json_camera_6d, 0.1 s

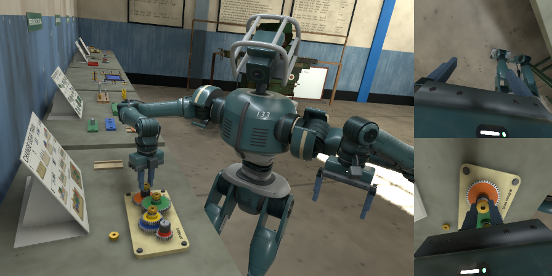R -212 161 1025, -10 93 34, 71 -17 68, 25. L 350 177 784, -9 93 35, -83 -27 50, 110. Base. Camera 607, 10 -93 -34
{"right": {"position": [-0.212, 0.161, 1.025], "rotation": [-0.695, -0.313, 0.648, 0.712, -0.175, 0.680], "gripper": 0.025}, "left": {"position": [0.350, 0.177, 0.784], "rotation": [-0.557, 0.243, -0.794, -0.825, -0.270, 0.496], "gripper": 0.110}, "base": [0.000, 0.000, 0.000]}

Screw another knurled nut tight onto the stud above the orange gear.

{"right": {"position": [-0.212, 0.161, 1.025], "rotation": [-0.695, -0.313, 0.647, 0.712, -0.175, 0.680], "gripper": 0.040}, "left": {"position": [0.350, 0.177, 0.784], "rotation": [-0.557, 0.243, -0.794, -0.825, -0.270, 0.496], "gripper": 0.110}, "base": [0.000, 0.000, 0.000]}
